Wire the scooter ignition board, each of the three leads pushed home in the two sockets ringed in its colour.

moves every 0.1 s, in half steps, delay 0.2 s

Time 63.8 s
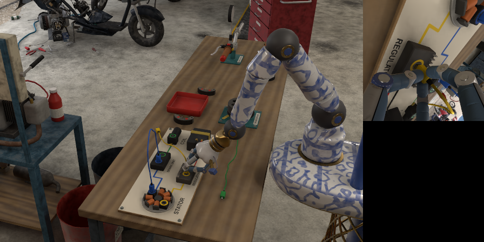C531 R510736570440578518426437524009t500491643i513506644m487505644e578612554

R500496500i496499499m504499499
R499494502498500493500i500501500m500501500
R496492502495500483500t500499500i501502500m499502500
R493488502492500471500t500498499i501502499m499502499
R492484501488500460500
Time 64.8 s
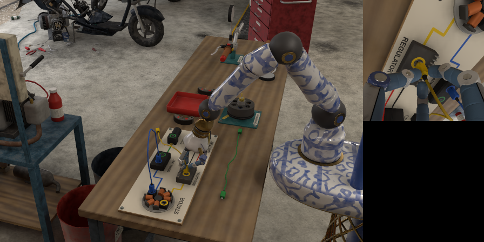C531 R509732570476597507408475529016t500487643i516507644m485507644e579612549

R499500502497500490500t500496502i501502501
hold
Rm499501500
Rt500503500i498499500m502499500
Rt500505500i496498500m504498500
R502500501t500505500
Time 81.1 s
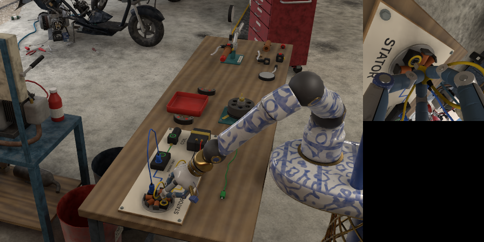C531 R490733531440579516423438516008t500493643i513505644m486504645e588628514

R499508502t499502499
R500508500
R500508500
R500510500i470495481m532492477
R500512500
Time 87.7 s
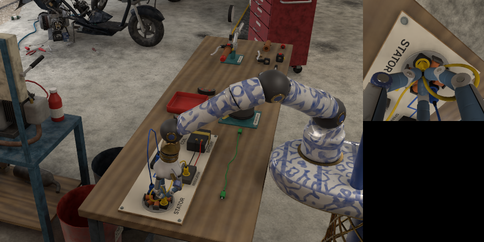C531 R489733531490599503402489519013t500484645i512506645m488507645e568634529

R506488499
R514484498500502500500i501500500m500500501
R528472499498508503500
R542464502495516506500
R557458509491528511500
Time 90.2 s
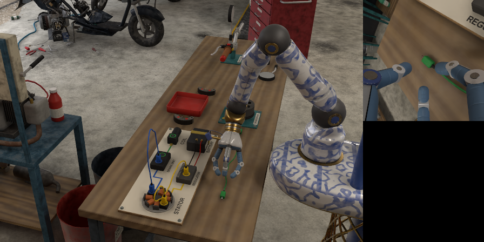C531 R543734559482576437520566573041t500471647i525514646m475514647e575613567

R502500501500500500500
hold
R500500500
Rt500503500i498499501m503498500
R498504493t500505500i496498501m504498500
R497510488t500502499i498499499m503498498
R493520479497500500500t500507497i491495496m509494496
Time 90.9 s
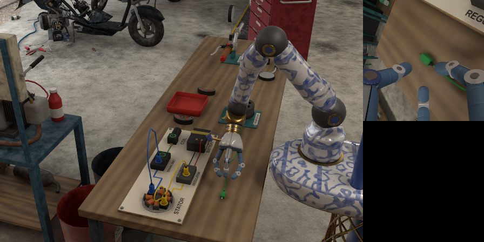C531 R544736559482575437520566573040t500472647i525514647m476514647e573614568

R491528475496502499500t500501500i498499500m501499500
R491534473497502500500
R493536474497502500500
R493532479
R496526486499500502500m499501500
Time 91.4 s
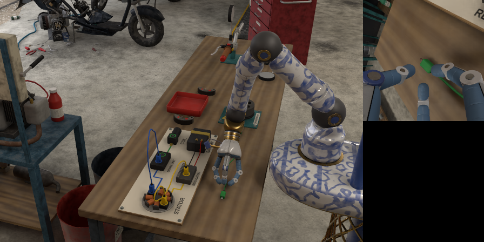C531 R542741554482574435521567571029t500477646i520511646m481511646e568619567

R499518492499500502500
R499510494
R498504499
hold
hold
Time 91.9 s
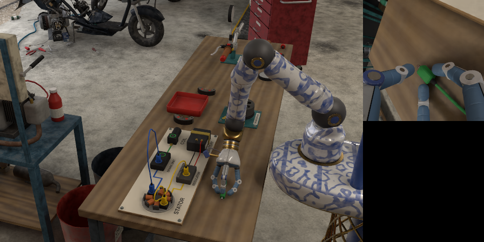C531 R541747550481573434521568570032t500476647i521511647m479512646e563624567

R500502500t500506500i495498500m504497500
R500504500t500510500m509495500
R500506500t500505500i495498500m504498500
R500506500t500505500i495498500m505498500
R500506500t500502499i497500499m502499499
Rt500505498i493498497m507497497
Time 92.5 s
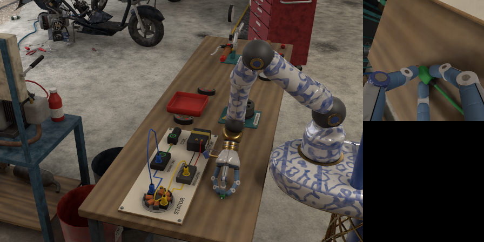C531 R541748550481573435520568570019t500484647i516508647m485508647e563625567

R501506498t500508496i488496494m512495494
Rt500509495i486494492m515494492
Ri486495493
hold
Ri486496493
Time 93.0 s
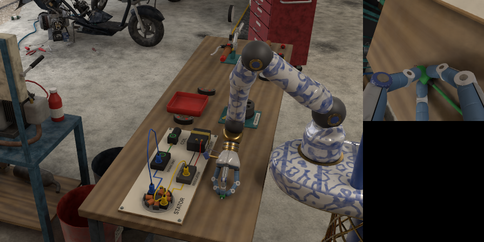C531 R541749550481573434520568570012t500488644i514505645m486505645e562626567

hold
R500496500m514496493
R500488500
R500480500
R500476500t500503499i485496493
R500474500m515496493
R500474500e520480490
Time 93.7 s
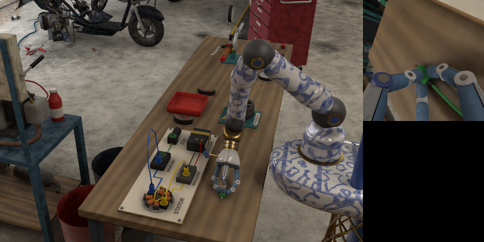C531 R541747550481573435521568570010t500491643i514505645m486505645e564624567

R501482498i485496492
Rm515496492
Ri484496492
Ri484497492
Rt500505498i481495490m518495490
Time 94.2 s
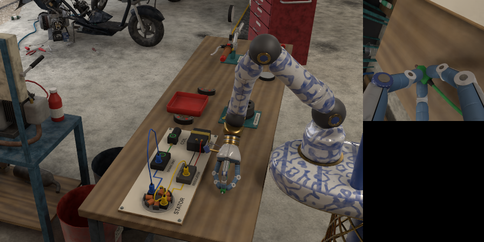C531 R541742550481573435521568570010t500490644i514505645m486505645e568620565

R499492502502496504500t500512493i473490482m527490482
R498482503503492510500t500513492i472489480m528489480
R496468505506486518500t500512493
R494458508510480526500t500510494i472489480m529489480
R490448515513470536500
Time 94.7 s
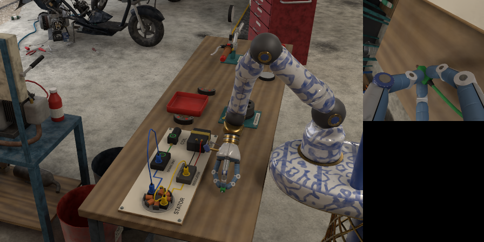C531 R541740550481573435517568571008t500493642i513505645m487505645e569618565

R484444523515464542500t500509495i471490480m529490480
R477448533518462545500
R472456539521462544500m529490479
R466466547524460544500
R462474552524460544500m530490479
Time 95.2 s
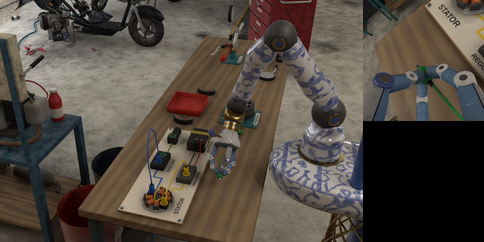C531 R537728555474574438476557579008t500493642i513505645m487505645e580609567

R461482553524460544500
R461486556525460543500i470491479e490504513
R458492556526460541500t500508496e486508512
R457496555529462541500e484510513
R456496552529462541500m531491478
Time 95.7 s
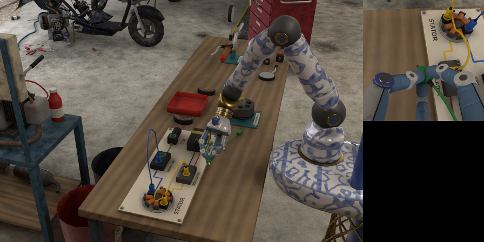C531 R528721569466575443432522570007t500493642i513505645m487505645e582607571

R455496551530460539500
R449500549532460538500t500507496i469490478
R447500545532460538500
R445502544534460537500
R443502540536460536500i469491478
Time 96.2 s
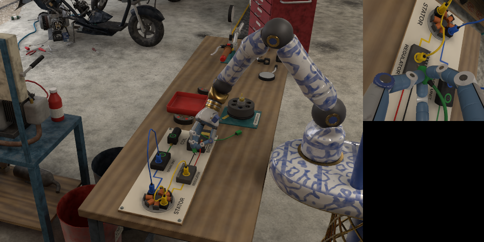C531 R516721583459576450411479541007t500493642i513505645m487505645e578611575

R442504535535460533500t500506497
R441508533535460533500t500514491i473487481m527487481
R441514533536460531500e471530505
R442520528536460528500
R449526526531466525500
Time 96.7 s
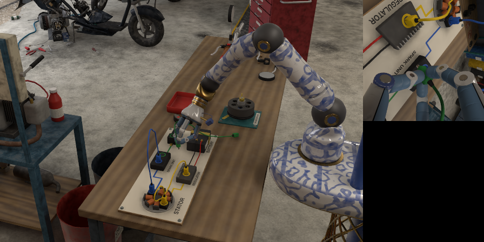C531 R501722593453577457416446496007t500493642i513505645m487505645e572616579

R459528523527472521500t500513492
R470528519519482515500
R480526512511490509500
R488520509506496505500
R495512506
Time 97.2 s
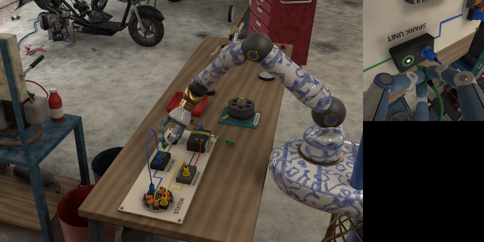C531 R489729600449578463434437459007t500494642i513505645m487504645e564625581

R499504502
hold
hold
hold
R503504500
R503508500502498501500
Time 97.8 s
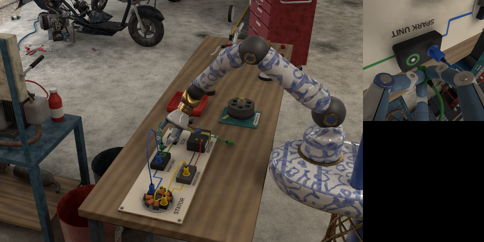C531 R487732601448578464436437456007t500494642i513505645m487504645e563627582

R504512501503496502500
R504510501
R502510501
R500508500
R498508499
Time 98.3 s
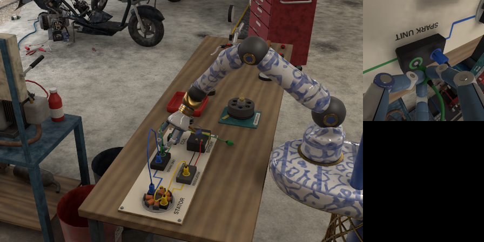C531 R488734601448578464438437454007t500494642i513505645m487504645e562628583

R498508499
R500508500
R500510500
R500514500
R500518500
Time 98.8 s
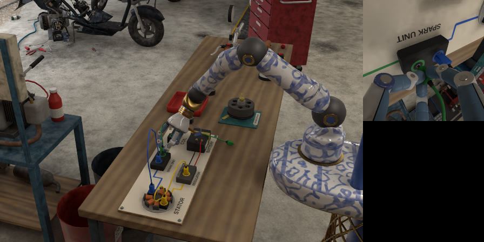C531 R488736601448577464438437454007t500494642i513505645m487505645e562629584

R498516499
hold
hold
R498504499t500509494i476488484m525488484
R498496499501500498500t500500499i487494493m514495493
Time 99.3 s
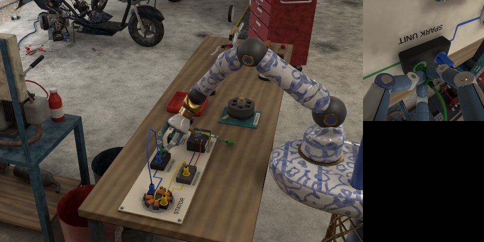C531 R488737602447577464438436454006t500495641i513506645m487505645e561630584

R497492498505500494500t500489504i500502500m501503500
R497488495510500485500t500486505i504505502m496506502
R493484492517498475500t500485505i504506502m496507502
R492480494524498466500t500493502i504505501m497506501e487506429
R492482494529500459500t500498500i502502500m498504500e479520420
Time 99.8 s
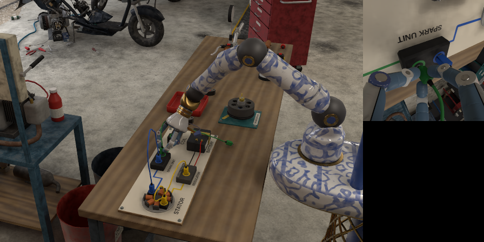C531 R488735601454582468434443451019t500483646i516508646m484507646e561629581

R491482493531500458500e475534425
R492486494528500461500i499499500
R495492496524500466500
R497496498516500480500
R499498502506500492500m501500500
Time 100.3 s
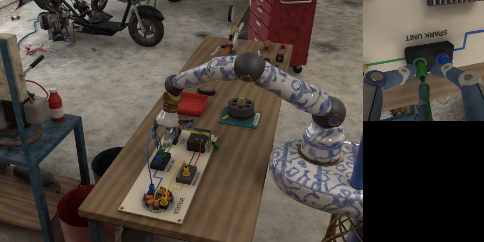C531 R486731600485598489421482441027t500479647i518511647m481512647e557634564

R502498501
Rm501499500
hold
Rm500499500
R496500502t500505500i496497500m504497500
